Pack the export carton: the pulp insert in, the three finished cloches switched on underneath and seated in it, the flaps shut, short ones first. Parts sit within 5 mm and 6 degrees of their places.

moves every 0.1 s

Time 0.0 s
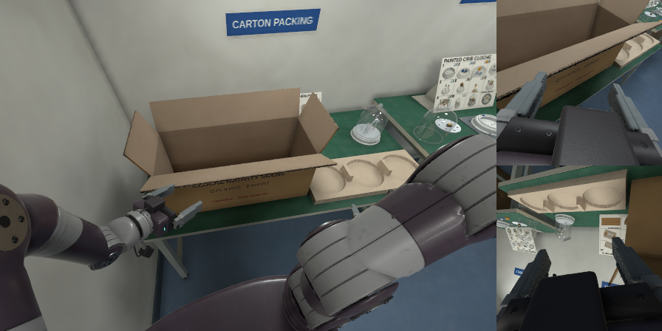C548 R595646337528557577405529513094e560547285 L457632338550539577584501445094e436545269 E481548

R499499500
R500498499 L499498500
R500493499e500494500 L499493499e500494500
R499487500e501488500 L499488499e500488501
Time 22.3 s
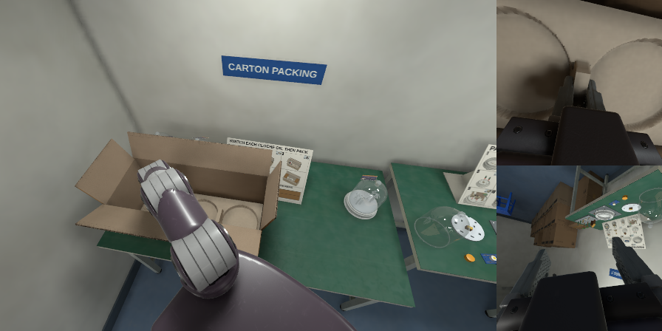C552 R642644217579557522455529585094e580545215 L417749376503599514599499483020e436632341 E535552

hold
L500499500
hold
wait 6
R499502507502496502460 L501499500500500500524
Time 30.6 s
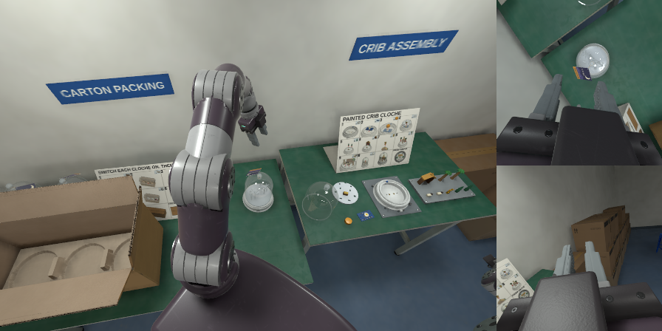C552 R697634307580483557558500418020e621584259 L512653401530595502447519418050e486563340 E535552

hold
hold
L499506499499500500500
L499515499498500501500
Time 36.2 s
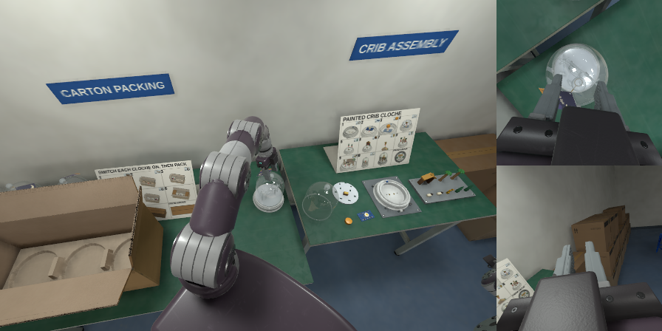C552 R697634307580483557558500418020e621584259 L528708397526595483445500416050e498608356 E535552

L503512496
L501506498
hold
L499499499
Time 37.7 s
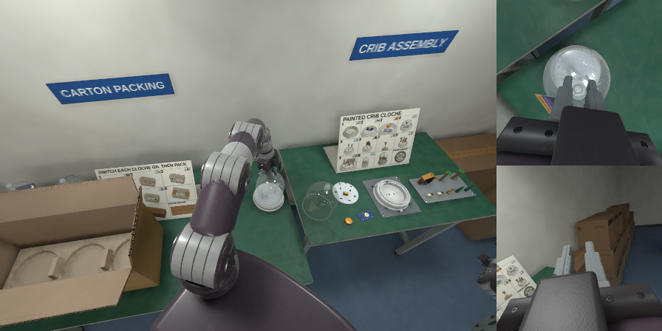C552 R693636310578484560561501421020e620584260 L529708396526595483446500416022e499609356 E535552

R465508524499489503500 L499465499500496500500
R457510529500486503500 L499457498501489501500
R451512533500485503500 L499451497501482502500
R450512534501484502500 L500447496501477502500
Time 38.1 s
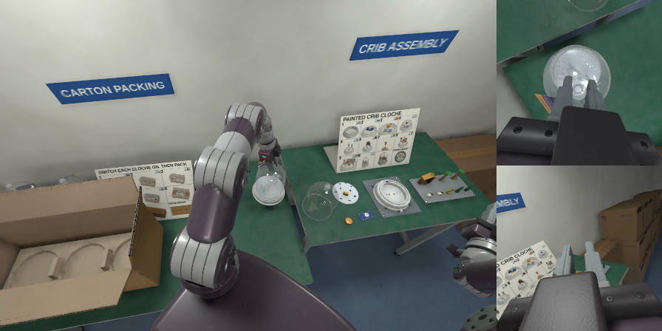C552 R674641323565488575576504435020e616583265 L528689396527596490465500406022e498591352 E535552

R449512534503483501500 L501443496501472502500
R449512533504483500500 L501442495501470501500
R448512532504484499500 L501441496501470500500
R447511531504484499500 L501442496501470498500
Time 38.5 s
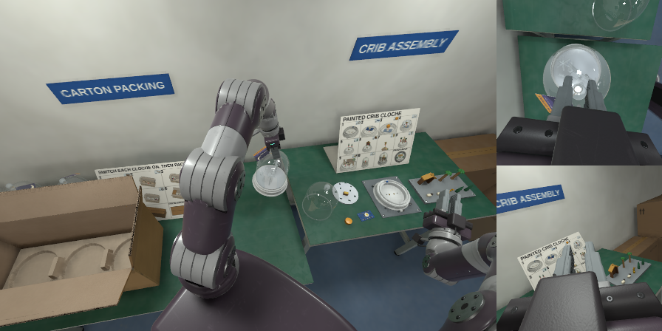C552 R652646338545484588589506455020e612589274 L529665395527596505510502401022e497569341 E535552

R446511529504484499500 L501443495501471498500
R445511527505484499500 L501442493500470498500
R445511524505485499500 L501442491500469497500
R444511522504485498500 L502442488501468498500
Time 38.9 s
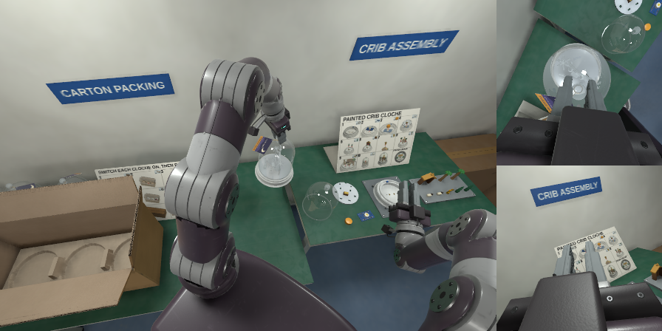C552 R628652351524477594597507477020e605597283 L529640391525595518555501416022e494552326 E535552

R442511520504485498500 L503443485501467499500
R442511517504485498500 L504446482500467499500
R442511515504485498500 L504448480500468498500
R441511513505485499500 L504453481501471498500
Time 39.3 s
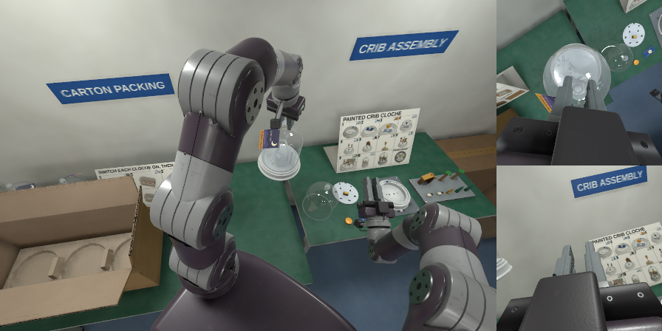C552 R603657359502471596600505499020e596606291 L531618384515595529588501453022e493541310 E535552

R441511511505485499500 L503459483501474498500
R440511508504485498500 L502469488501481498500
R440511505505485499500 L502481492501489499500
R439511503505485499500 L501490496
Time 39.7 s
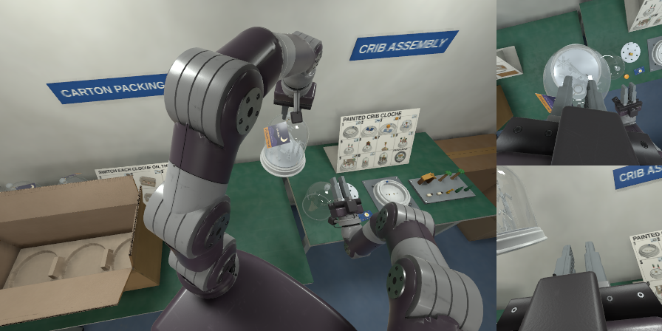C552 R576662363481464591598503522020e584615297 L532607379508594533597500476022e492538303 E535552

R439510502506486499500e472522513 L500495498500499499500e500499500
R440510500508486500500
R442510499509486501500
R446508498509488501500
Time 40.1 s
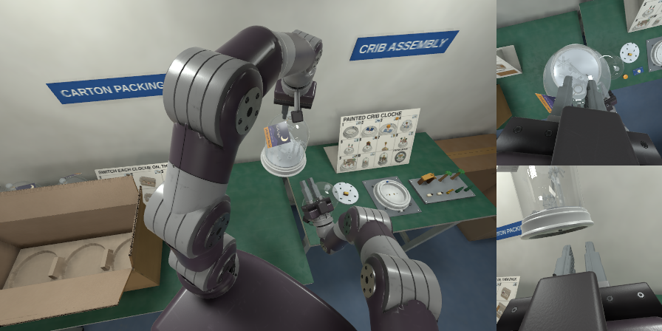C552 R550666364463453580591500541020e571626301 L532607379509594533597499476022e492538302 E535552

R453506498509491501500
R467505498507494501500
R481503498504496501500
R491501498
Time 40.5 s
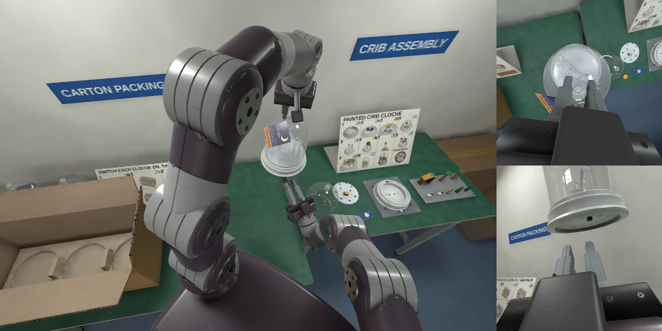C552 R537669364458445572587497549020e561635301 L532607379509594533597499476022e492538302 E535552

L501498498
hold
hold
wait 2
L501498497
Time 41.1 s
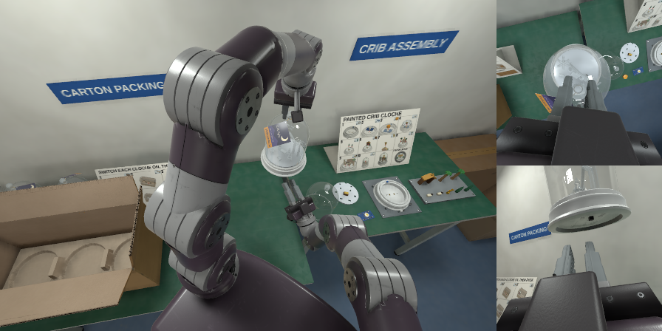C552 R537669364458446573587497549020e561635301 L532607379509594533597499476022e492538302 E535552

R501498498 L502498497
hold
hold
hold
R497495504
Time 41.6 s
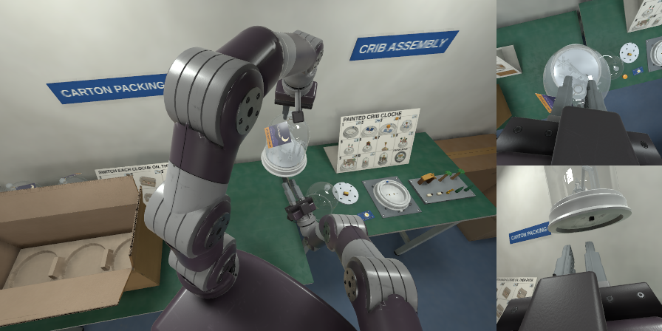C552 R537669364458446573587497549020e561635301 L532607379509594533597499476022e492538302 E535552

R493491510501500500500
R488487515
R486485518501499499500
R488483515
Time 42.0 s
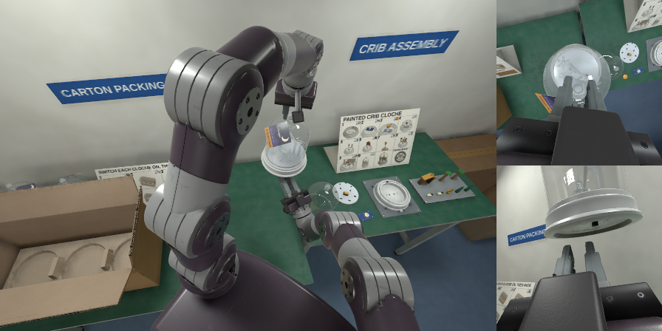C552 R533664371457445571587496549020e557633302 L532607379509594533597499476022e492538302 E535552

R492484509500500500500
R496485504
R499487501500500500514
R500493499
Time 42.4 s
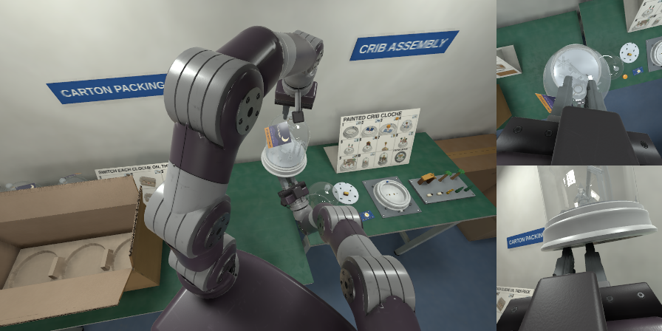C552 R530658374457445571587496549029e556628304 L532607379509594533597499476022e492538302 E535552

R500497498
hold
R500499498500500500515
hold
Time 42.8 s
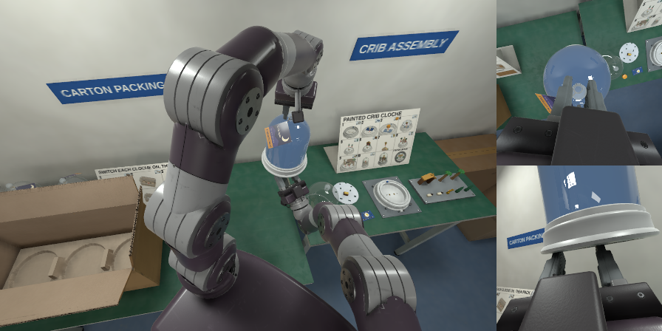C552 R530657374457445571587496550048e556627304 L532607379509594533597499476022e492538302 E535552

hold
hold
R501499499501500500490
R501499499500500500490 L500497497501500501500
R500499498500500500486
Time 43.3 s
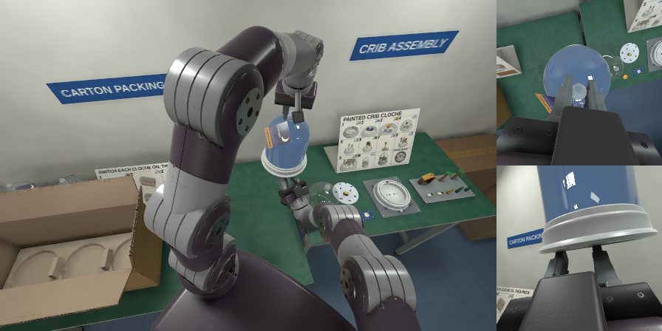C552 R530657374457445571587496549038e556627304 L532607379509594533597500476022e492538302 E535552

hold
hold
hold
hold
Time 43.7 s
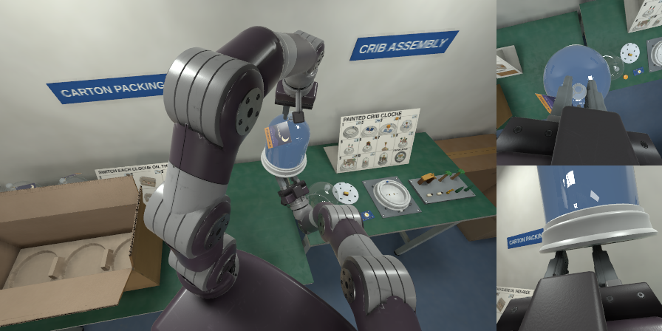C552 R530657374457445571587496549026e556628304 L532607379508594533597500476022e492538302 E535552

hold
R501502498500500500496
R501509497
R504515496499501500500
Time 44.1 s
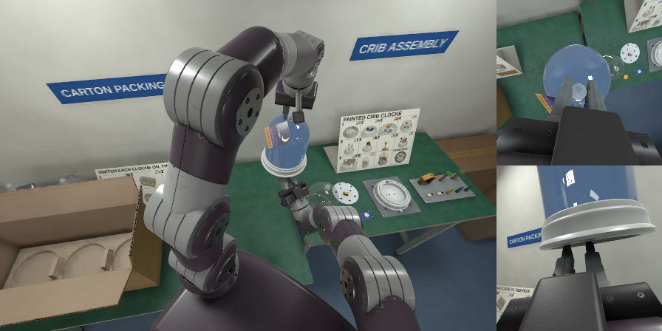C552 R530659374457445571587496550021e556630303 L532607379508594533597500476022e492538302 E535552

R509517495498501500500
R520513492494502499500 L497498499500499500500
R534503487488503498500 L490498500500498500500
R544494483485504497500 L478497500500496500500
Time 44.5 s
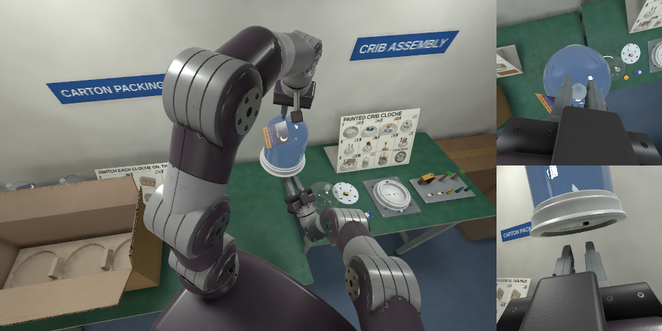C552 R539665370458453578588499547021e562628302 L530607379508594533597500477022e491537302 E535552

R551490481483506497500 L463497502499493500500
R554490480483508497500 L451497504499491501500
R556490480483510497500 L443498505500489501500
R557490480484511498500 L440498506500488501500
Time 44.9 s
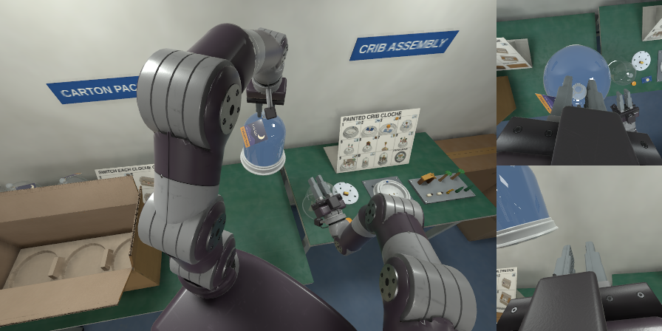C552 R563662362467478592594506535021e579607299 L510607382504594533599499490022e485536299 E535552

R557490479486511499500 L439497506500488501500
R559490479487513499500 L439497505500489502500
R559490479487514498500 L440497503500489502500
R559489478489515498500 L440497500500488501500
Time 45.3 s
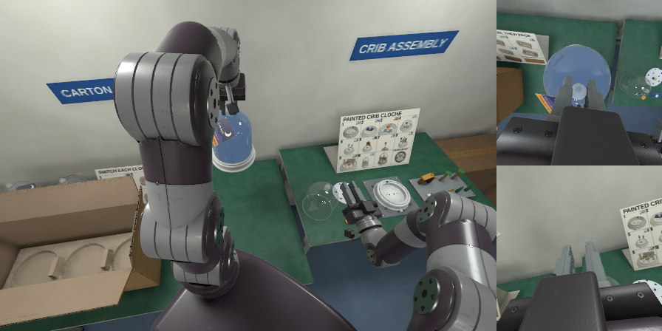C552 R589658353486499599599509514021e593591289 L483607385498595532600500507022e480536299 E535552

R559489477490516499500 L439497497501488501500
R559489477492517499500 L439497492501488502500
R560488477493518498500e517476479 L440497488500488502500e495501498
R560488477494518497500 L442497483500489501500e491501497
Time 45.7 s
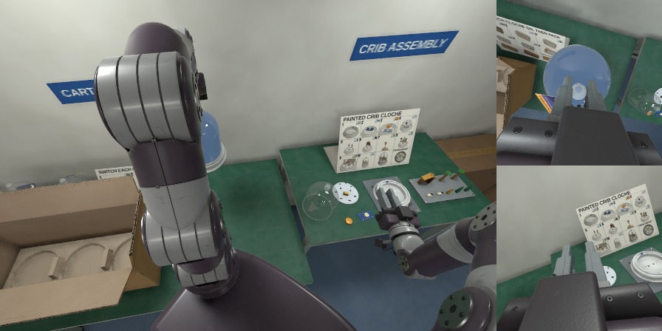C552 R615653344511512599599507488021e602579278 L456606383491594532597501525022e476536298 E535552

R561488476496519497500 L443497479500489501500
R560487476498519497500 L445498473500489502500
R560486475499519497500e503494491 L447497468500489502500e494495492
R560486475501519496500 L451496464500490501500
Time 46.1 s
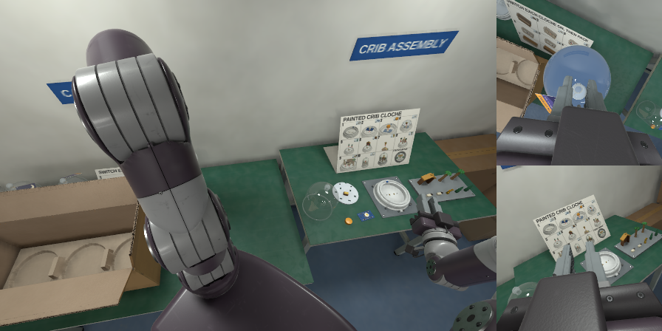C552 R641649334538515591592502462021e607574270 L432607372485594530592501540022e472536295 E535552

R561485474502519495500 L453497460500490501500
R559486474504518495500 L457498456500491501500
R560484474506518494500 L460497453500492501500
R559484474506517493500 L461497452499492502500
